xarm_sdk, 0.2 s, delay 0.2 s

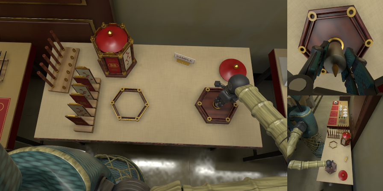R 612 -574 107, 1 0 -100, 72 -70 1, 37. Base. Camera 157 -255 1252, 33 8 -94, 19 -98 -1
arm.set_servo_cartesian([612.2, -573.7, 106.6, 179.6, -0.5, 45.9])
arm.set_gripper_position(279)
base.move(0.0, 0.0, 0.0)

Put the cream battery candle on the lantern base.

arm.set_servo_cartesian([613.3, -571.8, 98.5, 179.6, -0.5, 45.9])
arm.set_gripper_position(242)
